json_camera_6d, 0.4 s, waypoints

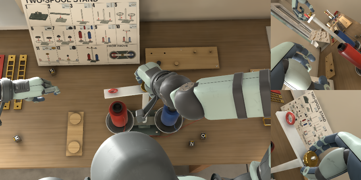R 30 -10 826, 1 35 94, -46 -83 31, 34, tips 13 16 105, 21 62 106, 5 63 105, -9 36 49. L -249 19 914, 42 22 88, -88 35 33, 23, tips 14 -14 91, 14 -64 91, 5 -36 62, -8 -34 55. Base. Camera 1935, -1 -35 -94
{"right": {"position": [0.030, -0.010, 0.826], "rotation": [-0.886, 0.436, -0.156, -0.463, -0.829, 0.314], "gripper": 0.034, "thumb": [0.013, 0.016, 0.105], "index": [0.021, 0.062, 0.106], "middle": [0.005, 0.063, 0.105], "ring": [-0.009, 0.036, 0.049]}, "left": {"position": [-0.249, 0.019, 0.914], "rotation": [0.232, 0.913, -0.336, -0.877, 0.345, 0.333], "gripper": 0.023, "thumb": [0.014, -0.014, 0.091], "index": [0.014, -0.064, 0.091], "middle": [0.005, -0.036, 0.062], "ring": [-0.008, -0.034, 0.055]}, "base": [0.000, 0.000, 0.000]}

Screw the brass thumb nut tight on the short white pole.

{"right": {"position": [0.029, -0.011, 0.826], "rotation": [-0.194, 0.922, -0.336, -0.981, -0.178, 0.078], "gripper": 0.033, "thumb": [0.013, 0.016, 0.105], "index": [0.020, 0.062, 0.106], "middle": [0.006, 0.062, 0.105], "ring": [-0.008, 0.034, 0.054]}, "left": {"position": [-0.250, 0.019, 0.915], "rotation": [0.232, 0.913, -0.337, -0.877, 0.346, 0.334], "gripper": 0.024, "thumb": [0.014, -0.014, 0.090], "index": [0.013, -0.064, 0.092], "middle": [0.005, -0.036, 0.062], "ring": [-0.008, -0.034, 0.055]}, "base": [0.000, 0.000, 0.000]}
